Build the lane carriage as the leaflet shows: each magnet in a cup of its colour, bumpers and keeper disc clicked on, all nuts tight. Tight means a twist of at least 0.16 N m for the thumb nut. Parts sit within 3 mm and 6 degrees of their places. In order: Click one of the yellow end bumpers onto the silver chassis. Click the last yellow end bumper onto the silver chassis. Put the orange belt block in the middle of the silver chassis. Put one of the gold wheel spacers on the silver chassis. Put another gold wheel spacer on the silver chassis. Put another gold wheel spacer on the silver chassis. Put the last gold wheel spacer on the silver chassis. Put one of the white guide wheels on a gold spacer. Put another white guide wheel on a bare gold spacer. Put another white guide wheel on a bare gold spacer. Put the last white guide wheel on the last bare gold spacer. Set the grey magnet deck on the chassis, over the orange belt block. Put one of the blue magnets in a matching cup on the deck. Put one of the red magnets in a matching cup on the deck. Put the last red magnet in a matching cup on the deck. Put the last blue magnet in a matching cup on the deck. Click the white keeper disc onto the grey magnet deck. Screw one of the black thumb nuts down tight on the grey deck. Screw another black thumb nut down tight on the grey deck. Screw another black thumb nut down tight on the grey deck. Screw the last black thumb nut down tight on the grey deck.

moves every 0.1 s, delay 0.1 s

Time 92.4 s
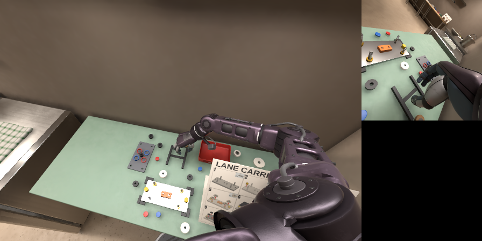C553 R505665333499600500401499486028t513519604i520560606m505560605r492534555l482533550e574597301

R559500491500497499500e533476485
R558500489500497500500e529475486
R557500486500497500500
R558500484500497500500
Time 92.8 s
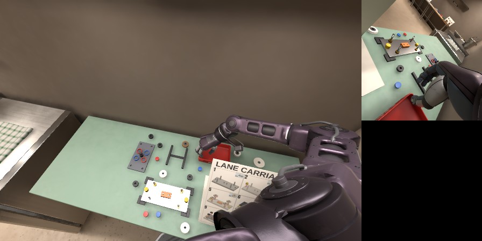C553 R532665329499600500402499482028t513519604i520560606m505560605r492534555l482533550e590585293

R557500483499496499500
R556500483499496499500
R556501482500496500500
R556502482500497500500
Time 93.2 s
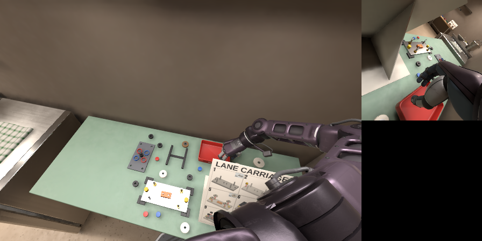C553 R553665323500600500403500478028t513519604i520560606m505560605r492534555l482533550e596577289

R554510483500497500500
R549519485500496499500
R538533488500496499500
R525541493500497499500
